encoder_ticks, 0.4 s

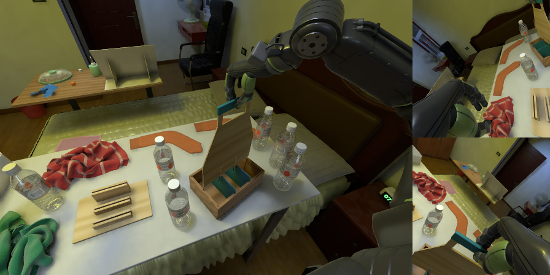R joints 101 68 -70 120 84 -79 37, 448 -235 1189, 10 4 -99, 94 31 11, 1, tips 15 38 124, 23 54 125, 6 54 125, -11 43 56, -22 42 51. L joints 100 55 -69 64 110 -84 -37, 563 341 1219, 9 -9 -99, -62 78 -13, 23, tips 15 -28 124, 24 -65 126, 6 -66 126, -10 -41 66, -22 -39 59. Torso joints 458. Base. Camera 101 -28 1433, 69 -25 -68, -34 -94 0
3195,2817,1257,3418,3006,1154,2467,1,15,38,124,23,54,125,6,54,125,-11,43,56,-22,42,51,3189,2671,1268,2779,3301,1087,1626,23,15,-28,124,24,-65,126,6,-66,126,-10,-41,66,-22,-39,59,458,0,0,2048

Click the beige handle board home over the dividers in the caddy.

3180,2825,1252,3430,2994,1167,2471,0,18,76,103,19,33,115,5,34,113,-11,43,56,-21,42,51,3189,2671,1268,2779,3301,1087,1626,23,15,-28,124,24,-65,126,6,-66,125,-10,-41,65,-21,-39,59,458,0,0,2048
